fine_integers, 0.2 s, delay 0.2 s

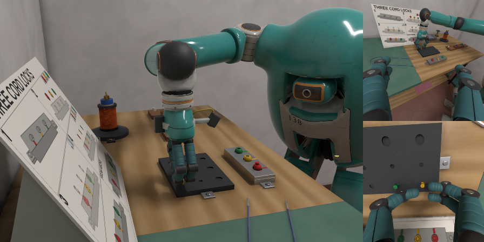R 621 -96 25, 0 1 -100, 59 80 1, 15, tips 0 -17 130, 12 16 130, -12 15 130. L 452 270 216, 36 -87 -33, -91 -41 8, 126, tips 0 75 145, 12 -74 147, -12 -74 147. Base. Camera 1120 312 338, -75 -60 -29, -62 78 -2
62132,-9638,2539,9833,29836,123,1501,0,-1660,12968,1152,1587,13027,-1151,1515,13035,45175,27019,21613,18141,-10981,12145,12610,0,7515,14544,1151,-7409,14653,-1152,-7409,14653,0,0,0

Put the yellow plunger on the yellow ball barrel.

62035,-9700,1268,9822,29819,16,1502,0,-1728,12889,1151,1599,13020,-1152,1519,13057,45177,27013,21605,18141,-10979,12143,12610,0,7515,14544,1152,-7411,14652,-1151,-7411,14652,0,0,0
